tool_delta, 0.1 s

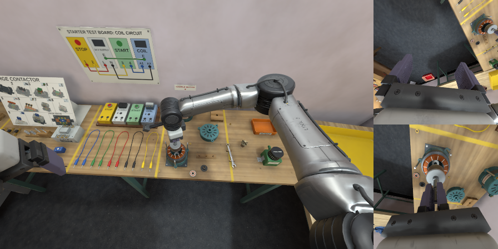R -54 554 329, 0 100 0, -32 0 95, 9. L -288 272 71, 0 100 0, 80 0 60, 94. Base. Camera 765, 0 81 59, 100 0 0

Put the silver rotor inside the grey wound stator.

R500500501500500500491 L500500500 B500500500
